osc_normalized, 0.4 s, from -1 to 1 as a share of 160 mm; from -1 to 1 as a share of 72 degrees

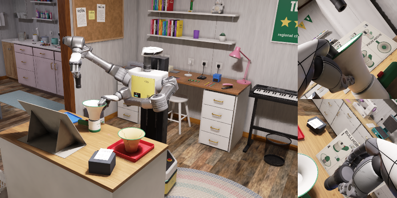R 643 -220 392, 0 0 -100, 92 39 0, 34, tips 15 26 134, 26 76 135, 7 75 135, -11 46 60. L 568 -94 142, 60 -19 -78, -72 28 -63, 0, tips 17 -43 133, 25 -58 135, 6 -59 135, -11 -70 131. Base. Camera 2044 1039 881, -84 -43 -33, -46 88 3

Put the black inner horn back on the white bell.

[0.000, 0.000, 0.000, 0.000, 0.000, 0.000, 0.63, 0.000, 0.000, 0.000, 0.000, 0.000, 0.000, 0.000, 0.000, 0.000, 0.000, 0.000, 0.000, 0.017, 0.001, -0.004, -0.005, 0.033, 0.000, 1.00, 0.000, 0.000, 0.000, 0.000, 0.000, 0.000, 0.000, 0.000, 0.000, 0.000, 0.000, 0.000, 0.000, 0.000, 0.000]
